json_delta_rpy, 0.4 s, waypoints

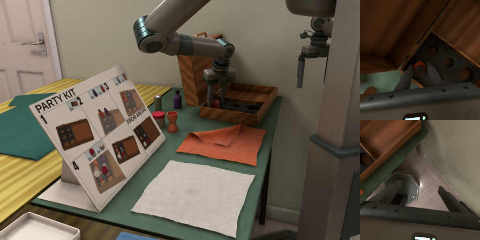R 372 -239 130, 0 0 -100, 0 -100 0, 128. L 478 178 57, 26 0 -97, 1 -100 0, 45. Base. Camera -759 732 558, 88 -28 -39, -31 -95 -3

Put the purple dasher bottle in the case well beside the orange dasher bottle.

{"right": {"position": {"x": -0.3, "y": 0.7, "z": 0.6}}, "left": {"position": {"x": 0.0, "y": 0.0, "z": 30.0}, "rotation": {"roll": 0.1, "pitch": -0.3, "yaw": 0.1}}}
